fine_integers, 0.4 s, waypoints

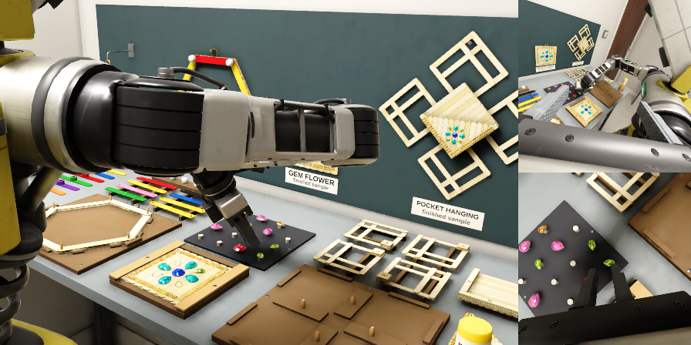R 438 -161 854, 33 -35 -88, -72 -69 0, 23. L 208 249 1233, 30 -93 -22, -94 -33 12, 110. Base. Camera -388 -503 1288, 88 35 -32, 37 -93 2
43765,-16103,85358,26396,-11200,6763,2300,20788,24936,123336,16629,-10623,12189,11000,0,0,0

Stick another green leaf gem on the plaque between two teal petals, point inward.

49413,-19412,84779,27151,-9619,7261,2300,20801,24944,123339,16628,-10622,12185,11000,-9,1,0
